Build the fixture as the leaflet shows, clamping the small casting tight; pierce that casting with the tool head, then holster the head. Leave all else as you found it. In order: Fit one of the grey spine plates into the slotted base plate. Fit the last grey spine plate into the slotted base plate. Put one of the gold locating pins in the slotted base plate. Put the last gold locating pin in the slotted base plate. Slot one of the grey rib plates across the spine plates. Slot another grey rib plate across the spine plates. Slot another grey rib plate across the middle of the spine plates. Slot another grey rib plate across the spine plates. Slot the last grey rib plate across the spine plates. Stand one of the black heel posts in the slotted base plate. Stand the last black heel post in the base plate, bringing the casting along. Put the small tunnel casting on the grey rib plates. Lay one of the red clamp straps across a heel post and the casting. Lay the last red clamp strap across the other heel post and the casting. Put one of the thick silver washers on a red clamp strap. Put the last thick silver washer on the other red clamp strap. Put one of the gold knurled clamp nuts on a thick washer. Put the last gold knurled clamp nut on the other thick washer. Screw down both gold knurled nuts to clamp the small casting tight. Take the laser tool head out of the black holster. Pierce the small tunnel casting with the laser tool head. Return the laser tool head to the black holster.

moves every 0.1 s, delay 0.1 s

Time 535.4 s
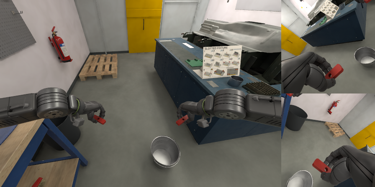C540 R548597323500600500451500587015t512525604i519552606m505553605r492536547l482536543e625543264 L454598325500600500449500414015t512475604i520447605m506447605r491464547l482465542e379547266 E500540

B503477501
B503473501
B504468502
B505463502
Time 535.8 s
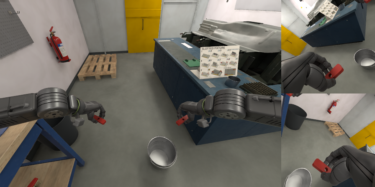C540 R548598323500600500451500587015t512525604i519552606m505553605r492536547l482536543e625543264 L454598325500600500449500414015t513475604i521447605m505448605r491464547l482465542e379547266 E500540

B506459502
B506455502
B507451502
B507447502
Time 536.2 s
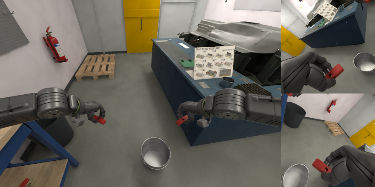C540 R548598323500600500451500587015t512525604i519552606m505553605r492536547l482536543e626542264 L454598325500600500449500414015t513475604i521447605m505448605r491464547l482465542e380547266 E500540

B507443503
B508440503
B509437503
Rt502516495i499490496 B509434503
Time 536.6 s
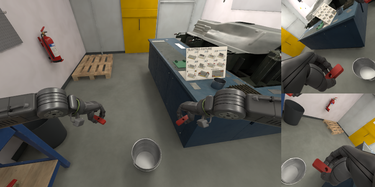C540 R548597323500600500451500587015t512525604i519552606m505553605r492536547l482536543e623543264 L454597325500600500449500414015t513475604i521447605m505448605r491464547l482465542e378547266 E500540

B509432503
B509430503
B510429503
B510427504
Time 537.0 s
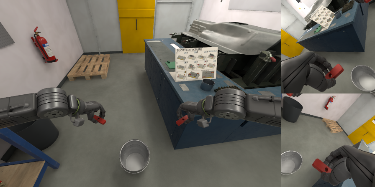C540 R548598323500600500451500587015t512525604i520552605m505553605r492536547l482536543e627543265 L454597325500600500449500414015t513475604i521447605m505448605r491464547l482465542e381547266 E500540

B510426504
B510425503
B510425503
B510425504
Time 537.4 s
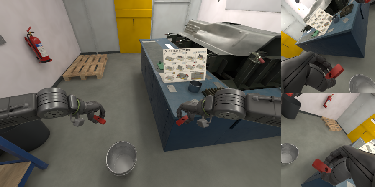C540 R548598323500600500451500587015t512525604i520552605m505553605r492536547l482536543e627543264 L454597325500600500449500414015t513475604i521447605m505448605r491464547l482465542e381547266 E500540

B510426504
B510427503
B510428503
Lt500483495 B510429503
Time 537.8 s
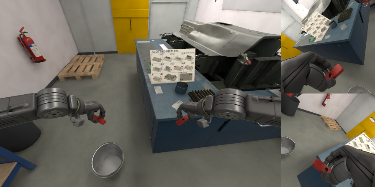C540 R548598323500600500451500587015t512525604i520552605m505553605r492536547l482536543e627543265 L454597325500600500449500414015t513475604i521447605m505448605r491464547l482465542e381547266 E500540

B510430503
B509432503
B509435503
B508438503
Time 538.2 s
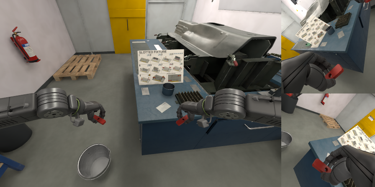C540 R548598323500600500451500587015t512525604i520552605m505553605r492536547l482536543e626543264 L454597325500600500449500414015t512475604i521447605m505448605r491464547l482465542e380547266 E500540

B508441503
B508444503
B507447503
B506451502
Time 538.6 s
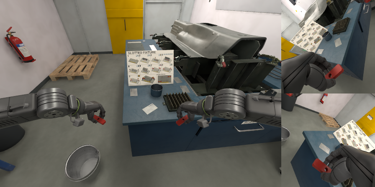C540 R548598323500600500451500587015t512525604i520552605m505553605r492536547l482536543e625543264 L454597325500600500449500414015t512475604i521447605m505448605r491464547l482465542e380547266 E500540

B506455502
B506460502
Rt503517495 B505464502
B504469501
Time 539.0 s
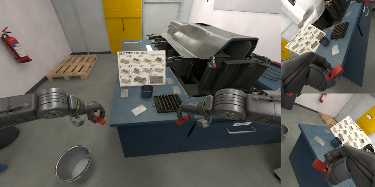C540 R548598323500600500451500587015t512525604i520552605m505553605r492536547l482536543e624543264 L453597325500600500449500414015t512475604i521447605m505448605r491464547l482465542e378547266 E500540

Lt502483494 B503473501
B503478501
B503483501
B502488501
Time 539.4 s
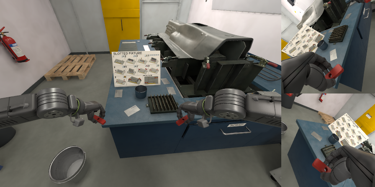C540 R548598323500600500451500587015t512525604i520552605m505553605r492536547l482536543e623543264 L453597325500600500449500414015t513475604i521447605m505448605r491464547l482465542e377547266 E500540

B501493500
hold
B500497500
B501492501
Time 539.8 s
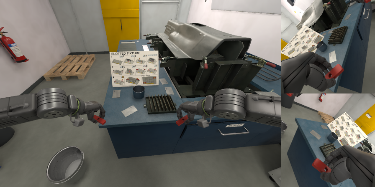C540 R548598323500600500451500587015t512525604i520552605m505553605r492536547l482536543e623543264 L454597325500600500449500414015t513475604i521447605m505448605r491464547l482465542e377547266 E500540

B502486501
B503481501
B503476501
B504472501
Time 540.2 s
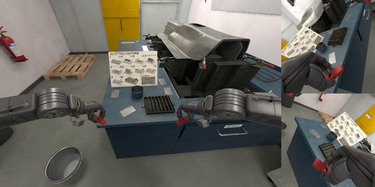C540 R548598323500600500451500587015t512525604i520552605m505553605r492536547l482536543e625543264 L454598325500600500449500414015t513475604i521447605m505448605r491464547l482465542e379547266 E500540

B504467501
B505462501
B506458502
B506454502
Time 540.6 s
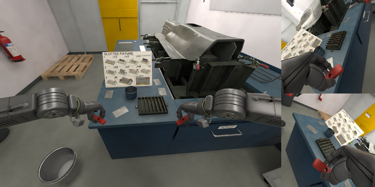C540 R548597323500600500451500587015t512525604i520552605m505553605r492536547l482536543e626543265 L454598325500600500449500414015t513475604i521447605m505448605r491464547l482465542e380547266 E500540

B507450502
B507446502
B508443502
B508440503
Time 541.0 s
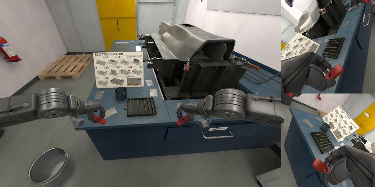C540 R548597323500600500451500587015t512525604i520552605m505553605r492536547l482536543e627543264 L454598325500600500449500414015t513475604i521447605m505448605r491464547l482465542e381547266 E500540

B509437503
B509434503
B509432502
B509430503
